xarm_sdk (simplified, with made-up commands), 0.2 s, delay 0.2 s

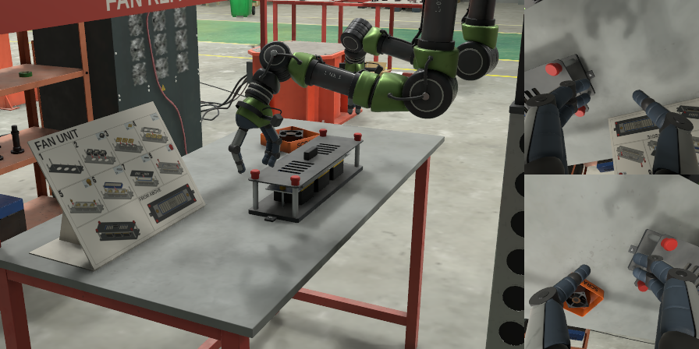R 454 -314 170, 0 1 -100, -41 91 1, 60, tips 0 -39 145, 12 38 146, -12 38 146. L 455 315 170, 0 -1 -100, 40 92 -1, 60, tips 0 39 146, 12 -38 146, -12 -38 146. Base. Camera -261 1616 647, 45 -83 -32, -88 -47 -1
right.set_servo_cartesian([454.2, -314.2, 170.0, 179.5, 0.1, -156.1])
right.set_gripper_position(405)
right.move_thumb(0.0, -39.2, 145.2)
right.move_index(11.5, 37.8, 146.4)
right.move_middle(-11.5, 38.0, 146.4)
left.set_servo_cartesian([454.7, 315.0, 170.1, -179.5, 0.0, 156.3])
left.set_gripper_position(404)
left.move_thumb(0.0, 39.0, 145.6)
left.move_index(11.5, -37.9, 146.2)
left.move_middle(-11.5, -38.0, 146.2)
base.move(0.0, 0.0, 0.0)

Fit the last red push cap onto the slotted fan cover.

right.set_servo_cartesian([469.9, -344.5, 177.6, 180.0, 0.0, -155.1])
right.set_gripper_position(408)
right.move_thumb(0.0, -39.5, 145.2)
right.move_index(11.5, 38.2, 146.4)
right.move_middle(-11.5, 38.4, 146.4)
left.set_servo_cartesian([470.1, 345.1, 178.0, -180.0, 0.3, 155.0])
left.set_gripper_position(405)
left.move_thumb(0.0, 39.0, 145.7)
left.move_index(11.5, -38.3, 146.2)
left.move_middle(-11.5, -38.4, 146.3)
base.move(0.2, 0.0, 0.0)
